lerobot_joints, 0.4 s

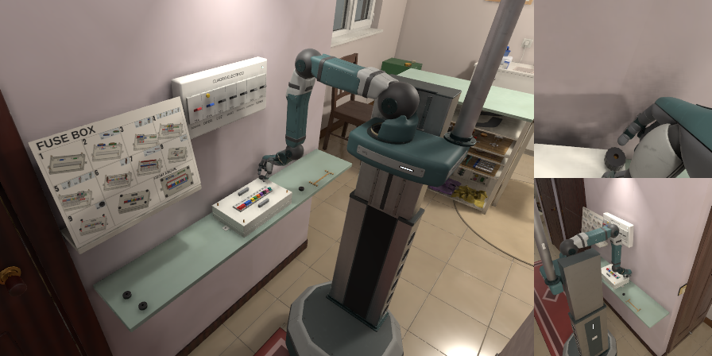R joints 93 77 105 -47 30, 53 -519 80, 31 -22 -93, -44 -90 6, 23, tips 13 20 124, 16 73 125, 7 44 68. Torso joints 888. Base. Camera 1018 341 936, -63 -54 -56, -66 75 3
{"j1.pos": 92.6, "j2.pos": 76.9, "j3.pos": 104.6, "j4.pos": -46.9, "j5.pos": 29.9, "grip.pos": 24, "thumb_x.pos": 13.2, "thumb_y.pos": 20.5, "thumb_z.pos": 123.9, "index_x.pos": 15.9, "index_y.pos": 73.4, "index_z.pos": 125.2, "middle_x.pos": 6.6, "middle_y.pos": 44.2, "middle_z.pos": 68.5, "t1.pos": 887.7, "forward.pos": 0.0, "left.pos": 0.0, "turn_left.pos": 0.0}

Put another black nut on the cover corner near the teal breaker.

{"j1.pos": 92.9, "j2.pos": 75.0, "j3.pos": 106.9, "j4.pos": -47.0, "j5.pos": 29.1, "grip.pos": 22, "thumb_x.pos": 15.1, "thumb_y.pos": 21.6, "thumb_z.pos": 124.5, "index_x.pos": 15.4, "index_y.pos": 72.6, "index_z.pos": 125.7, "middle_x.pos": 6.6, "middle_y.pos": 43.2, "middle_z.pos": 73.5, "t1.pos": 887.8, "forward.pos": 0.0, "left.pos": 0.0, "turn_left.pos": 0.0}
